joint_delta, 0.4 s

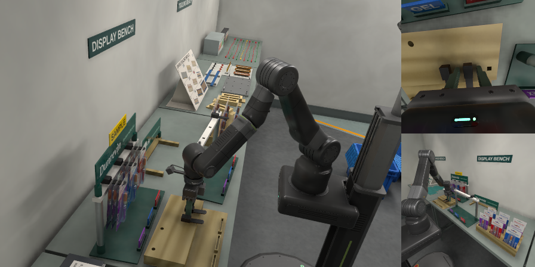R joints -40 50 85 0 45 39, 500 288 50, 0 0 -100, 2 -100 0, 40. Torso joints 524. Base. Camera 333 1250 880, 14 -87 -47, -97 -21 10

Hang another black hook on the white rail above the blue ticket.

R500494500500506500460 B500500500
